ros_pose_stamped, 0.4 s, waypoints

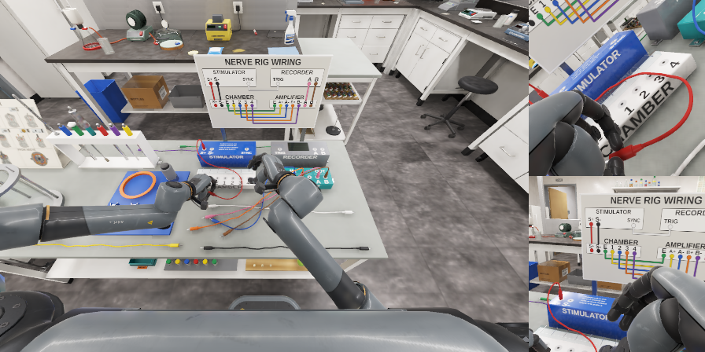R 491 38 212, 28 61 -75, 96 -9 28, 27, tips 17 25 123, 25 69 125, 6 69 125, -13 40 67. L 528 219 38, 14 -4 -99, -96 23 -14, 0, tips 17 -34 107, 25 -55 109, 6 -45 64, -14 -42 57. Base. Head 0 52. Camera 125 0 662, 62 0 -79, 0 -100 0
right_pose: {position: {x: 0.4905, y: 0.0380, z: 0.2121}, orientation: {x: -0.658, y: -0.663, z: -0.335, w: 0.124}}
right_gripper: {position: 0.0275}
right_thumb: {thumb_x: 0.0170, thumb_y: 0.0246, thumb_z: 0.1232}
right_index: {index_x: 0.0255, index_y: 0.0687, index_z: 0.1249}
right_middle: {middle_x: 0.0056, middle_y: 0.0685, middle_z: 0.1245}
right_ring: {ring_x: -0.0131, ring_y: 0.0402, ring_z: 0.0670}
left_pose: {position: {x: 0.5277, y: 0.2191, z: 0.0380}, orientation: {x: -0.617, y: 0.783, z: -0.060, w: 0.040}}
left_gripper: {position: 0.0000}
left_thumb: {thumb_x: 0.0167, thumb_y: -0.0337, thumb_z: 0.1073}
left_index: {index_x: 0.0247, index_y: -0.0552, index_z: 0.1089}
left_middle: {middle_x: 0.0056, middle_y: -0.0451, middle_z: 0.0638}
left_ring: {ring_x: -0.0135, ring_y: -0.0424, ring_z: 0.0566}
base: {forward: 0.0000, left: 0.0000, turn_left: 0.000}
head: {pan: 0.000, tilt: 0.907}

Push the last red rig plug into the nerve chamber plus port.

right_pose: {position: {x: 0.4904, y: 0.0374, z: 0.2122}, orientation: {x: -0.660, y: -0.664, z: -0.329, w: 0.125}}
right_gripper: {position: 0.0276}
right_thumb: {thumb_x: 0.0170, thumb_y: 0.0239, thumb_z: 0.1238}
right_index: {index_x: 0.0258, index_y: 0.0684, index_z: 0.1252}
right_middle: {middle_x: 0.0056, middle_y: 0.0690, middle_z: 0.1241}
right_ring: {ring_x: -0.0133, ring_y: 0.0404, ring_z: 0.0659}
left_pose: {position: {x: 0.5172, y: 0.2043, z: 0.0787}, orientation: {x: -0.655, y: 0.748, z: -0.060, w: -0.086}}
left_gripper: {position: 0.0002}
left_thumb: {thumb_x: 0.0189, thumb_y: -0.0435, thumb_z: 0.1032}
left_index: {index_x: 0.0237, index_y: -0.0454, index_z: 0.1028}
left_middle: {middle_x: 0.0056, middle_y: -0.0451, middle_z: 0.0637}
left_ring: {ring_x: -0.0133, ring_y: -0.0416, ring_z: 0.0571}
base: {forward: 0.0000, left: 0.0000, turn_left: -0.001}
